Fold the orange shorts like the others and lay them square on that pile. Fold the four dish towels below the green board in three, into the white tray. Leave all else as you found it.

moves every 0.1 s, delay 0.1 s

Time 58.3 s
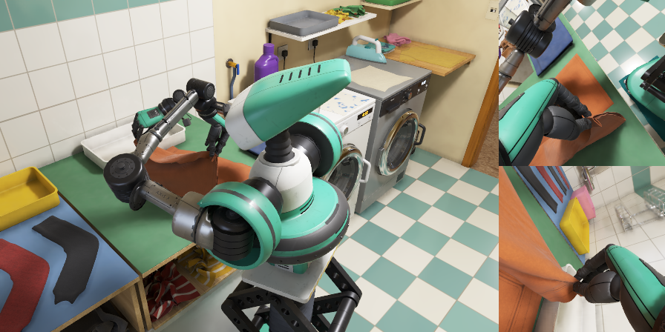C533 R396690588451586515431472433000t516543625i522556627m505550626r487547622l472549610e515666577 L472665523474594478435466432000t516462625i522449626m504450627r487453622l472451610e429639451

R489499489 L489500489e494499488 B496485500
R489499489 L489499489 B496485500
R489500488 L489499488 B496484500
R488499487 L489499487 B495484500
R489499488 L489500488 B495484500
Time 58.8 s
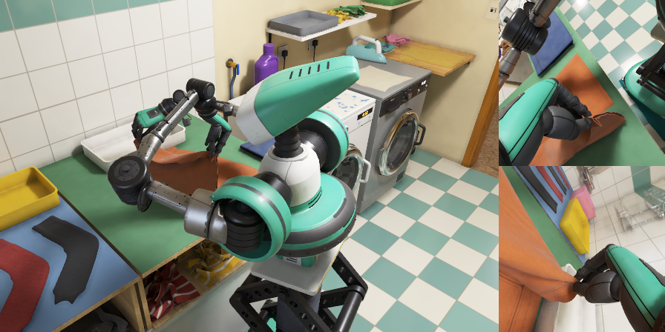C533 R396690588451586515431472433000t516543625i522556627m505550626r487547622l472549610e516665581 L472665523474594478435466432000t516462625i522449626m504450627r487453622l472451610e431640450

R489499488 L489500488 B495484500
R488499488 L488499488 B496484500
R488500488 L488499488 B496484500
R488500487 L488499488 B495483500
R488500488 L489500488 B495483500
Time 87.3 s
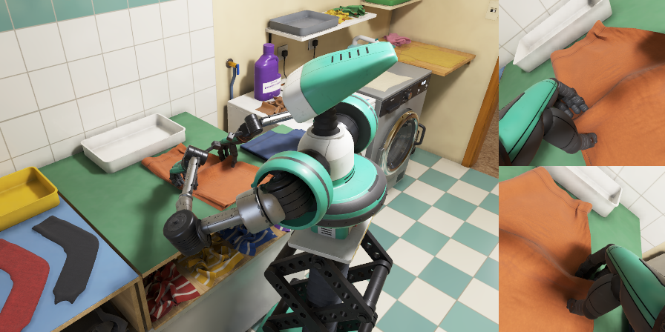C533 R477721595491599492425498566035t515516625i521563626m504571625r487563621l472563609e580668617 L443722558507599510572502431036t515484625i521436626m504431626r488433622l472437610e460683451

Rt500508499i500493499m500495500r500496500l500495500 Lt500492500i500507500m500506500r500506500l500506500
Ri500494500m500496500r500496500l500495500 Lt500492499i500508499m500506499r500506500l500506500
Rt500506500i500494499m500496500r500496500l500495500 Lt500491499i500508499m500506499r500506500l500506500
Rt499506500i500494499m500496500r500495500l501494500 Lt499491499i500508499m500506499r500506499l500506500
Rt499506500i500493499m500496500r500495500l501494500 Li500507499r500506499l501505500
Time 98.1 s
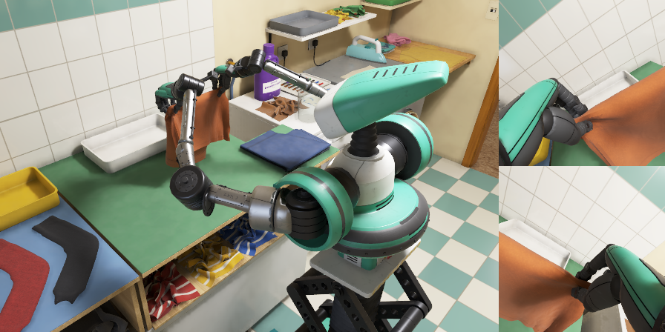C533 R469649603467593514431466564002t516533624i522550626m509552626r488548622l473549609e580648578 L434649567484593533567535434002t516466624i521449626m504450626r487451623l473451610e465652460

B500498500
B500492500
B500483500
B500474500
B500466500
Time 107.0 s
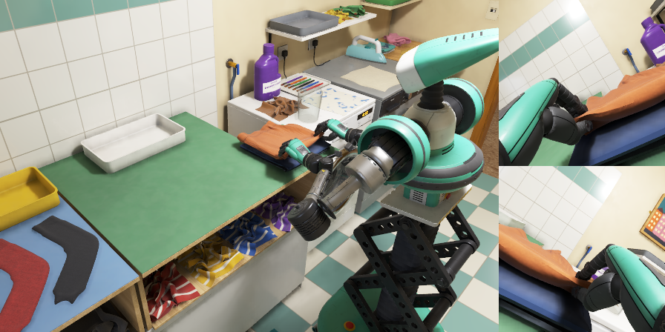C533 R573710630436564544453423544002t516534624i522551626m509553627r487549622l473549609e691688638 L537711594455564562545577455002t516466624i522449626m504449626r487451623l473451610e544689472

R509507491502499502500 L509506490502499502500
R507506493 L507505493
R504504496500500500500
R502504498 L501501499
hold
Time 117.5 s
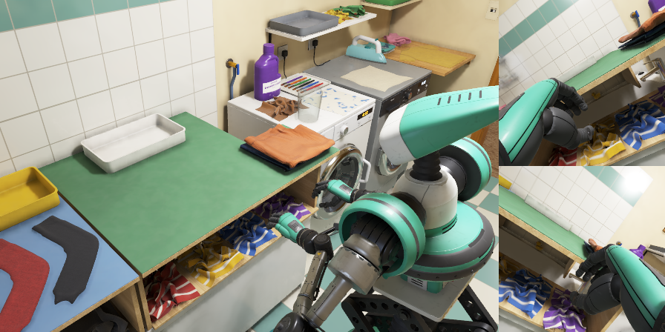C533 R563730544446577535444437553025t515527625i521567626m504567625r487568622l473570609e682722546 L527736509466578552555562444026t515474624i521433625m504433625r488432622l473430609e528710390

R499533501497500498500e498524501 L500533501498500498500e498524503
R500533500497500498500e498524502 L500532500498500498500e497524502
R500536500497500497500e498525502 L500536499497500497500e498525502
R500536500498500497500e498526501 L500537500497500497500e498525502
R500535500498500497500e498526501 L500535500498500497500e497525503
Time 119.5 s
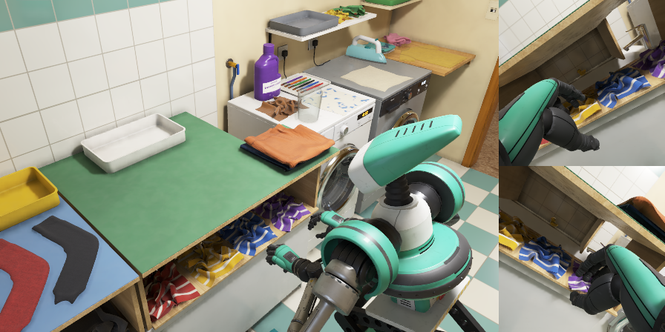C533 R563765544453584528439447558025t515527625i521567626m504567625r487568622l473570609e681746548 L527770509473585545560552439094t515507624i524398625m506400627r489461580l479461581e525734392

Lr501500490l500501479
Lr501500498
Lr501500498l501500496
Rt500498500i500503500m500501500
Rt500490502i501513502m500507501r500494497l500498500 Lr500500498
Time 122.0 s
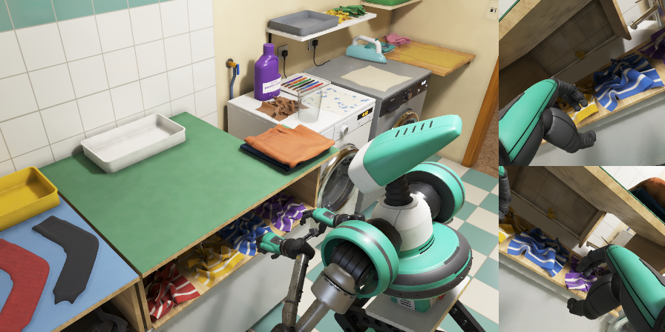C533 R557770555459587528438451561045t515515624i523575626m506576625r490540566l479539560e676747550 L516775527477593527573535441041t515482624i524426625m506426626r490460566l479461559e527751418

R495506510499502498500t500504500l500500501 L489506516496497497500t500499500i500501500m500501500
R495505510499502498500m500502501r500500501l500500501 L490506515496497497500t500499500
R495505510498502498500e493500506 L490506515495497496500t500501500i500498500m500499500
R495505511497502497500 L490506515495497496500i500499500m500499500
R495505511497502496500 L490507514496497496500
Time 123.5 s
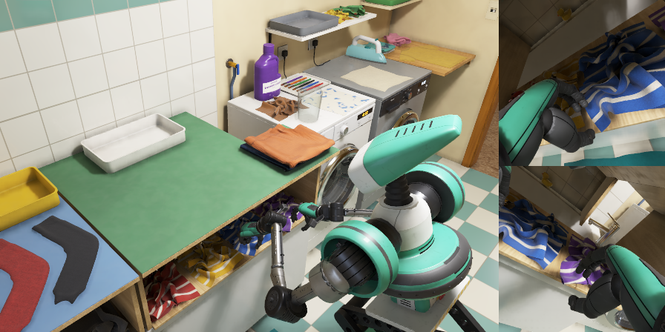C533 R550780571477595520440470574038t515520624i523573626m506573625r490541566l478539560e662750554 L501789549498600500586502449038t515479624i524427625m506427625r490460566l479461559e528752451

L499500501
L500499500500500500500
R500500500
L500500500
L497503502500497500500e498498503
L493506505501495500500
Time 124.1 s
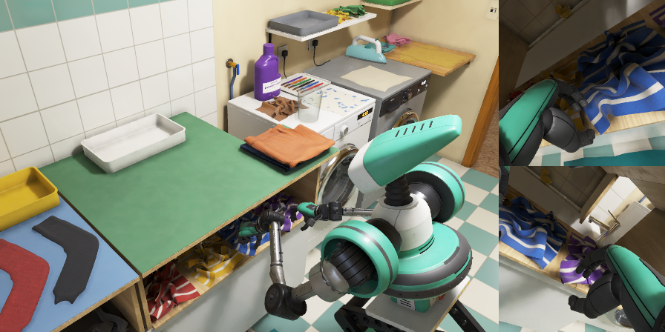C533 R550780571477595519440471574038t515520624i523573626m506573625r490541566l478539560e662751554 L501789549499600500586501449038t515479624i524427625m506427625r490460566l479461559e527751452

L493509505501495500500
L497511502500496500500
L500511501
L500512500
L500509500
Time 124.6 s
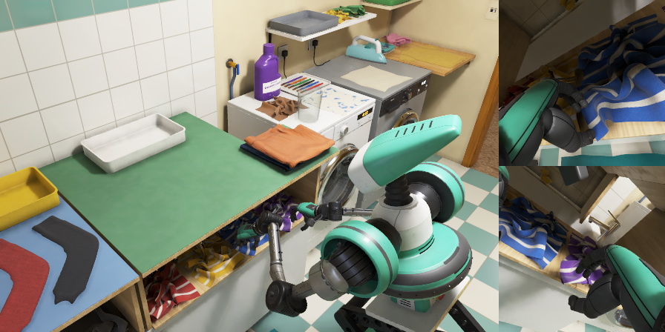C533 R550780571477595519440470574038t515520624i523573626m506573625r490541566l478539560e662751554 L498795551499600501590501455038t515479624i524427625m506427625r490460566l479461559e529751454

hold
hold
hold
hold
L500501499
hold
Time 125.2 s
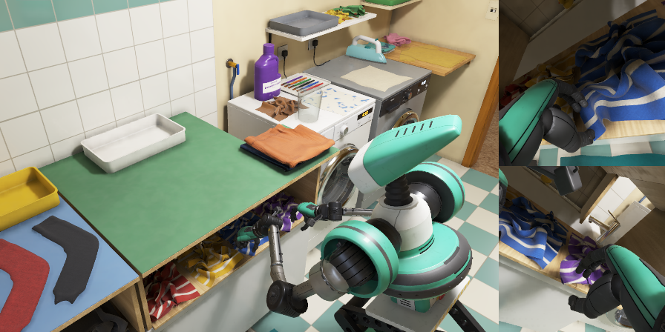C533 R550780571477595519440471574038t515520624i523573626m506573625r490541566l478539560e662751554 L498797551499600501589501455038t515479624i524427625m506427625r490460566l479461559e529752454

L500501500
L500502500
hold
L501501500
L501501500
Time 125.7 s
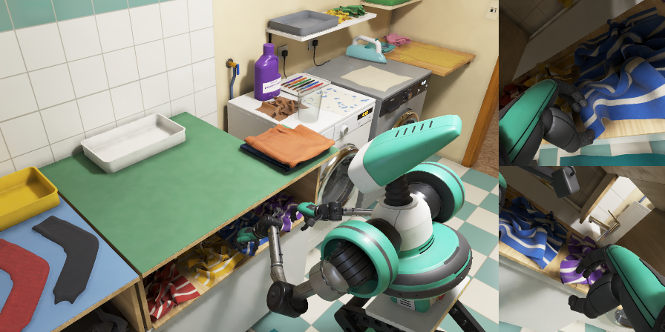C533 R550780571477595519440471574038t515520624i523573626m506573625r490541566l478539560e662751554 L498797551499600501589501455038t515479624i524427625m506427625r490460566l479461559e529752454

L500502500
L500502500
L500501500
L500501500
L500501500
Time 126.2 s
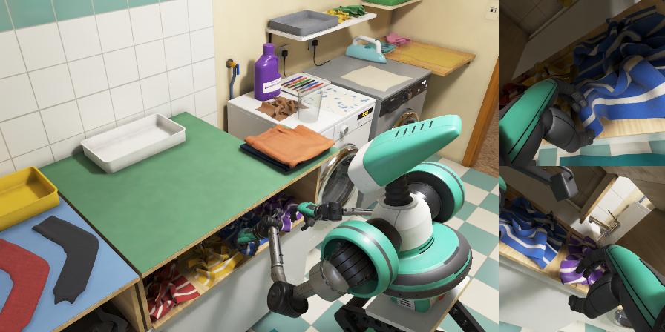C533 R550780571477595519440471574038t515520624i523573626m506573625r490541566l478539560e662751554 L498798551499600501589501455038t515479624i524427625m506427625r490460566l479461559e530752454

L500502500
hold
L500501500
L500501500
hold
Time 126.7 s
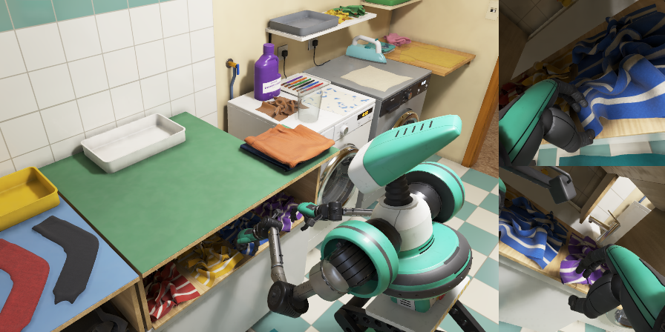C533 R550780571477595519440470574038t515520624i523573626m506573625r490541566l478539560e662751554 L498799551499600501589501455038t515479624i524427625m506427625r490460566l479461559e530752454

hold
hold
L500501500t500500501
hold
hold
hold
L500502499
Lt501501500
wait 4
Lt500501500
hold
L500501500499500499500
hold
Lt500502500
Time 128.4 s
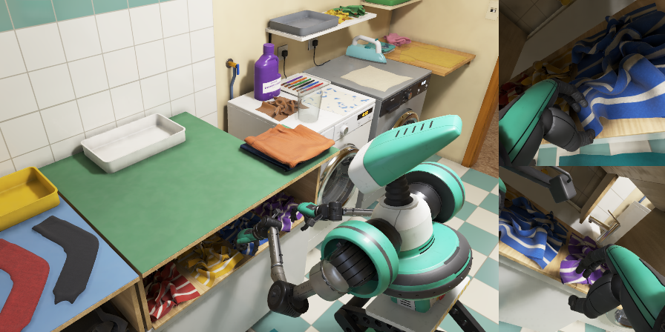C533 R550780571477595519440471574038t515520624i523573626m506573625r490541566l478539560e662751554 L498799551500600500589500455038t515480624i524427625m506427625r490460566l479461559e530752454

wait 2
Lt500497500i500502500m500502500
L500502500t500495500i500504500m500505500
Li500504500
Lt500495500i500504500m500504500
Lt500495500i500504500m500504500
Lt500495500i500504500m500504500
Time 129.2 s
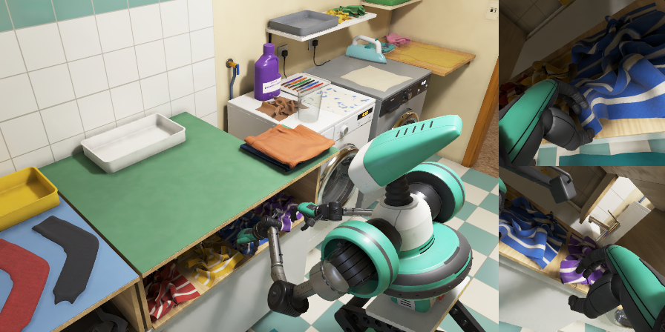C533 R550780571477595520440470574038t515520624i523573626m506573625r490541566l478539560e662751554 L498799551500600500589500455030t515477625i524431625m506432625r490460566l479461559e530752454

Lt501494500i500505500m500504500
Lt501494499i500505500m500504500
L500501499t501494499i500505500m500504500
Lt500494500i500505500m500504500
L500502500i500505500m500504500
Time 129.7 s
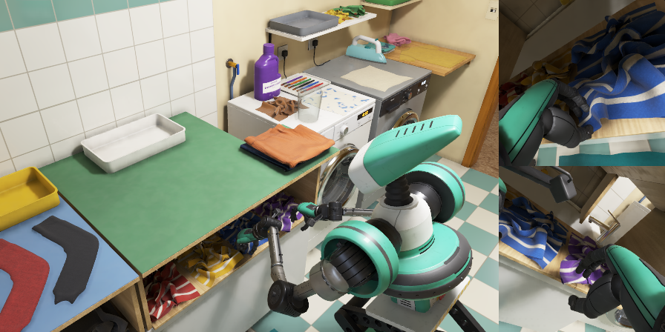C533 R550780571477595519440471574038t515520624i523573626m506573625r490541566l478539560e662751554 L498799551500600500589500455017t515470624i524438625m506438625r490460566l479461559e530752454

Lt500497500i500505500m500504500
Lt500495500i500505500m500504500
Lt501494500i500505500m500504500
Li500506500m500504500
L500501499t500494500i500506500m500504501
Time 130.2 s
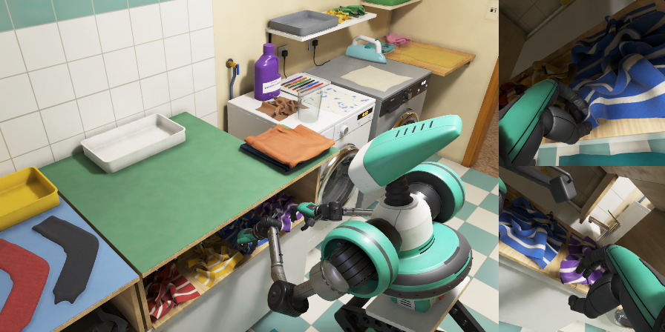C533 R550780571477595520440470574038t515520624i523573626m506573625r490541566l478539560e662751554 L498799551500600500589500455005t515465625i524445626m506444625r490460566l479461559e530752454

Lt500493499i500506499m500504500
Lt500493499i499506498m500505500
L500502500t500492499m500506499
Lt500496499
Lt502487496i498504498m499505497
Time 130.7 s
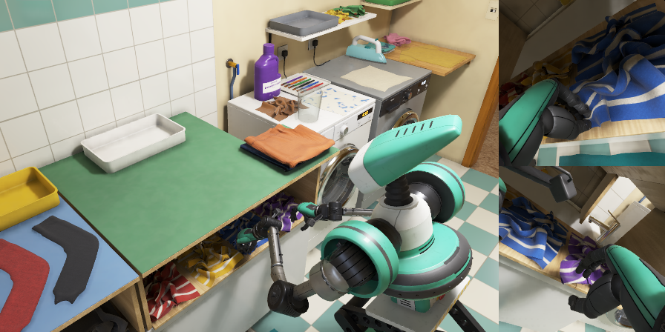C533 R550780571477595520440470574038t515520624i523573626m506573625r490541566l478539560e662751554 L498799551500600500589500455000t514463626i524451625m507449626r490460566l479461559e530752454

Lt504470487i496513495m498512493r500500498l500499498
Lt507456475i493520490m498519487r500500497l500500497
Lt508453471i492522489m499521486
Lt507456472i490519490m501518488r500500497l501500498
Li491521488m499519487r500500497l501499498
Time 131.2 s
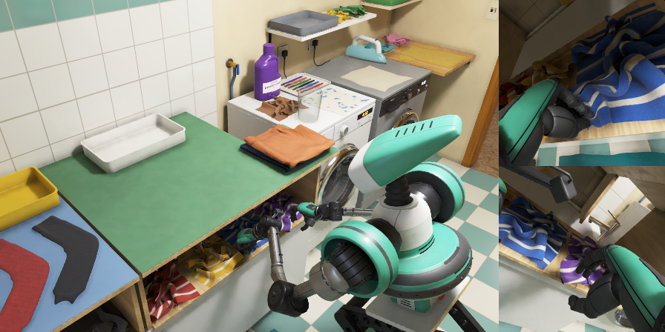C533 R550780571477595519440470574038t515520624i523573626m506573625r490541566l478539560e662751554 L498799551500600500589500455000t514458624i524451625m506451624r491460563l479461556e530752454

Lt507456472i492522488l501499498
L500502499t507456472m498520487r500500497l500500498
Li491522488l500500498
Lr499500497l500500498
Lr499499498l500499498
hold
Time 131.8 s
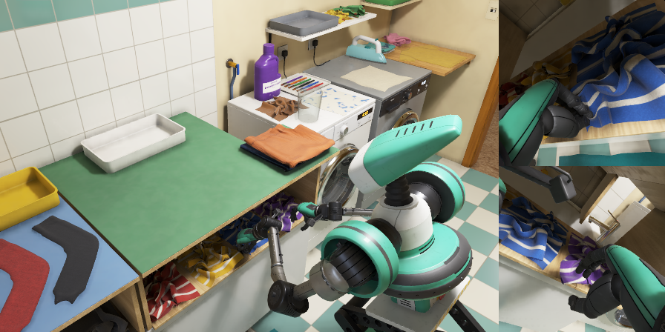C533 R550780571477595520440470574038t515520624i523573626m506573625r490541566l478539560e662751554 L498799551500600500589500455000t514457624i525451625m506451624r490459558l479460552e530752454

Lr500499499l500499499
Lr500499499l500499499
hold
L500499499r500499499
L501495497501501502500r500499499
L502490493502503504500
L502485489503505506500r500499499
L501482486504506506500
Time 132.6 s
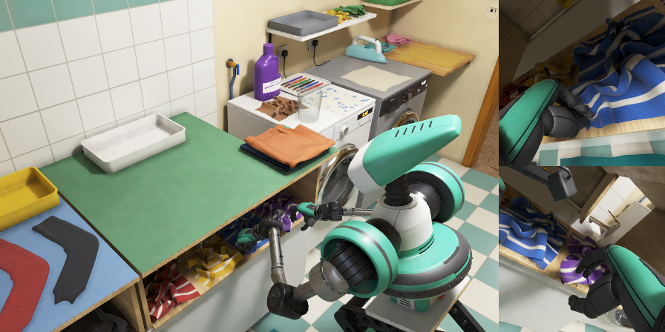C533 R550780571477595519440471574038t515520624i523573626m506573625r490541566l478539560e662751554 L499796549496600502588505453000t514457624i525451625m506451625r490458556l478458551e529753449

L500484485503506505500
L498487484502507503500
L496489482502508502500
L494490480502508502500
L492491478502507503500
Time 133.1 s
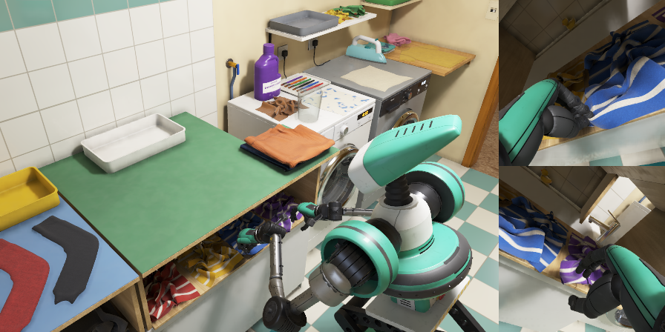C533 R550780571477595519440471574038t515520624i523573626m506573625r490541566l478539560e662751554 L498789540489599508580514442000t514457624i525451625m506451625r490457556l478458551e525751435

L491493477502507503500
L491495478502507502500e489487469
L490496480501506502500
L491498483501505501500
L493499486501504501500
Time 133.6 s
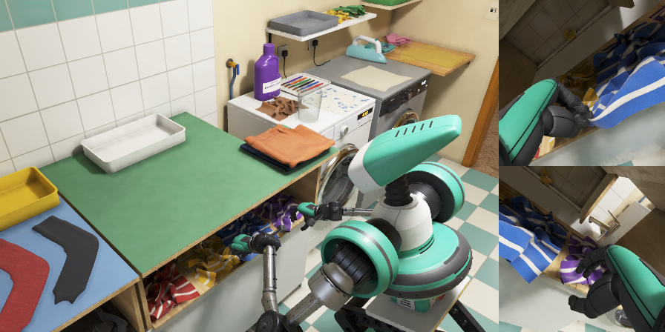C533 R550780571477595519440470574038t515520624i523573626m506573625r490541566l478539560e662751554 L492786529486598513572519433000t514457624i525451625m506451625r490457556l478458551e520746419

hold
L499500498
L500500500
hold
hold
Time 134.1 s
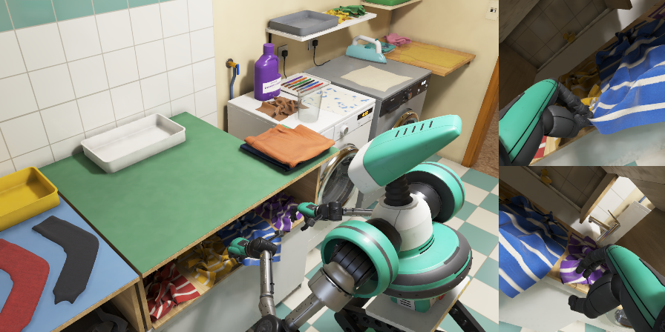C533 R550780571477595519440471574038t515520624i523573626m506573625r490541566l478539560e662751554 L491786526486598514570520431000t514457624i525451625m506451625r490457556l478458551e519744417

hold
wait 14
R504505497497501503500t500496500i500505500m500504500
R508511494494502505500
R510515492492502508500
R510518491491502510500t500499500
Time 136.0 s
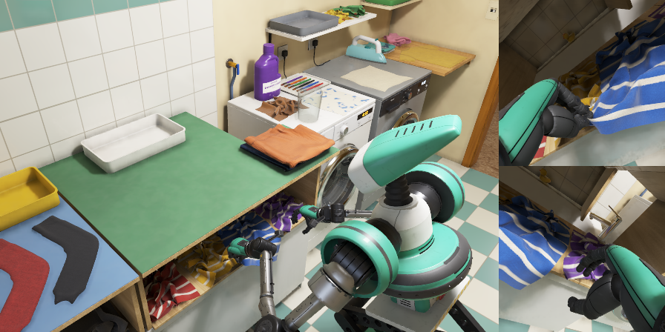C533 R553784569471595513444472578045t515517624i523577626m507577625r490541566l478539560e667751552 L491786526486598514570520431000t514457624i525451625m506451625r490457556l478458551e519744417

R509520491489503510500
R507519493489503510500
R506518494489503510500
R504518495489503511500
R502518496489503511500e509501490
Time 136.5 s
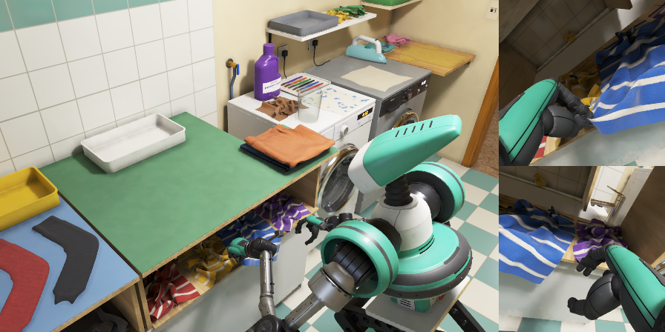C533 R555794564453588495453479586046t515516624i523578626m506577625r490541566l478539560e676751545 L491786526486598514570520431000t514457624i525451625m506451625r490457556l478458551e519744417

R501517496489504510500e507502490
R501517497490504510500
R500517497490503511500
R498516497490503511500
R497515498490504511500
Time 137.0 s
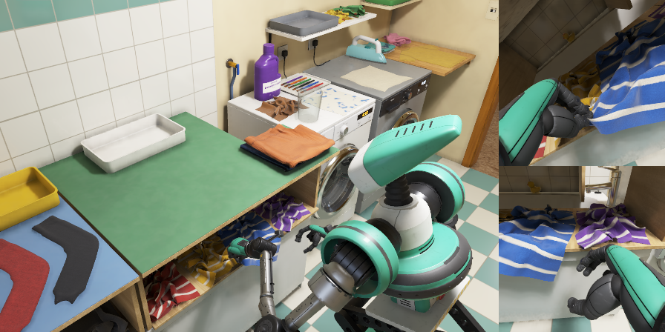C533 R554803562436574483462488592046t515516624i523578626m506577625r490541566l478539560e678753538 L491786526486598514570520431000t514457624i525451625m506451625r490457556l478458551e519744417

R495515499491504512500
R492515500492504512500
R488514502493505512500
R485514503493505512500
R483513504493504511500
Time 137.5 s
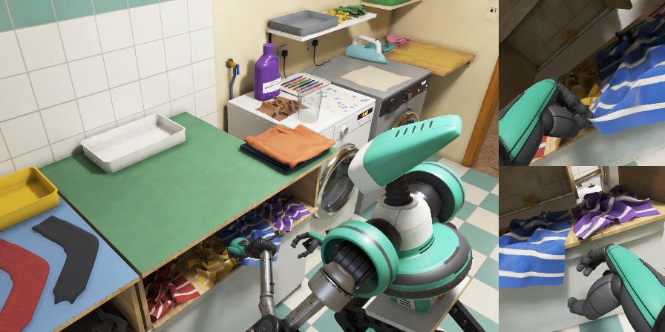C533 R548810563419554478471495596046t515516624i523578626m506577625r490541566l478539560e671760524 L491786526486598514570520431000t514457624i525451625m506451625r490457556l478458551e519744417

R484511504494504510500
R487508504495504508500
R490505502496503506500
R494502501
hold
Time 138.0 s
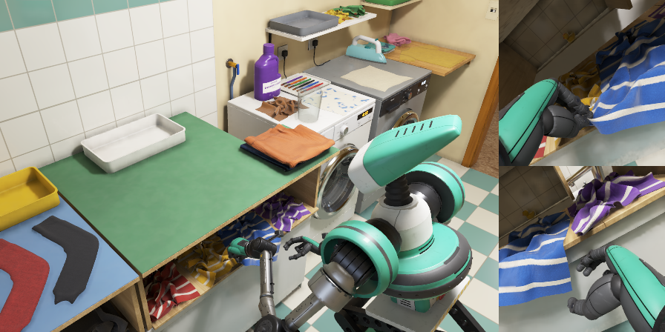C533 R541814565412541479476500597046t515516624i523578626m506577625r490541566l478539560e660764517 L491786526486598514570520431000t514457624i525451625m506451625r490457556l478458551e519744417

R500500500500500500500
R500500500
hold
R500499500
hold
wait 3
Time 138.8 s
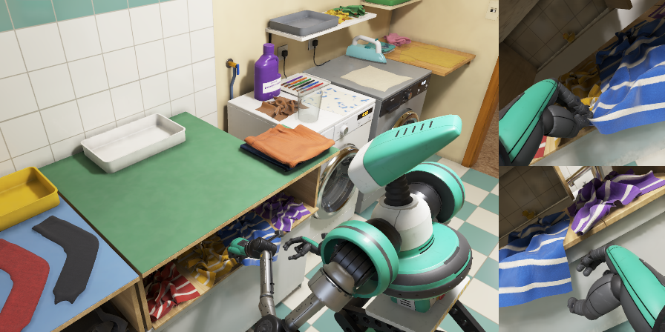C533 R541814565412541479476500597046t515516624i523578626m506577625r490541566l478539560e660764517 L491786526486598514570520431000t514457624i525451625m506451625r490457556l478458551e519744417

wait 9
R499500500500500501500t500501500i500499500m500499500
R497501499500500502500t501509499i500495499m500496499r500500499l500500499e497500502
R496501498499500503500t500501500i500499500m500499500r500499500l501500500e498500507
R496502498499501503500i500499500e499499511
R495503499500501503500m500501500
R495504500499501502500t500499500
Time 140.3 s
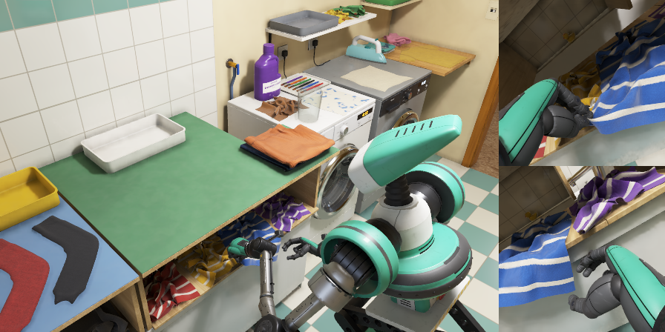C533 R539814564410537478476500597042t515519624i523576625m507576625r490540566l479539560e659764520 L491786526486598514570520431000t514457624i525451625m506451625r490457556l478458551e519744417

R496504499499501502500
R496502497
R495501498500500503500
R495501498499500503500
R496502498499500502500
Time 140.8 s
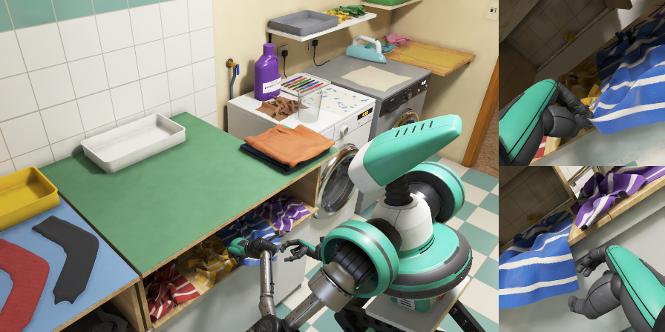C533 R537816563408533478477500597042t515518624i523575625m506576625r490540566l479539560e657764524 L491786526486598514570520431000t514457624i525451625m506451625r490457556l478458551e519744417

R496501497
R496501497500500501500
R495501497
R495501497
R495500497
